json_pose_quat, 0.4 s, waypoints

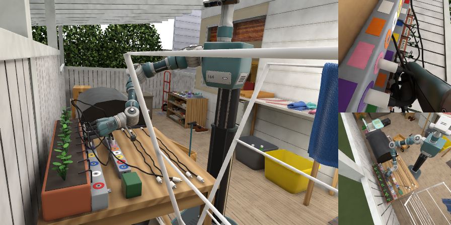R 617 -324 70, 56 -72 -40, 81 57 11, 0, tips 15 37 106, 20 59 107, 6 45 62, -10 43 56, -22 42 51. Base. Camera 1053 484 421, -76 -61 -25, -64 77 6
{"arm": {"position": [0.617, -0.324, 0.070], "rotation": [0.506, 0.412, 0.728, -0.210], "gripper": 0.000, "thumb": [0.015, 0.037, 0.106], "index": [0.020, 0.059, 0.107], "middle": [0.006, 0.045, 0.062], "ring": [-0.010, 0.043, 0.056], "little": [-0.022, 0.042, 0.051]}, "base": [0.000, 0.000, 0.000]}

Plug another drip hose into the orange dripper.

{"arm": {"position": [0.614, -0.326, 0.060], "rotation": [0.517, 0.434, 0.713, -0.188], "thumb": [0.022, 0.063, 0.086], "index": [0.025, 0.034, 0.088], "middle": [0.006, 0.045, 0.063], "ring": [-0.011, 0.042, 0.056], "little": [-0.021, 0.041, 0.052]}}
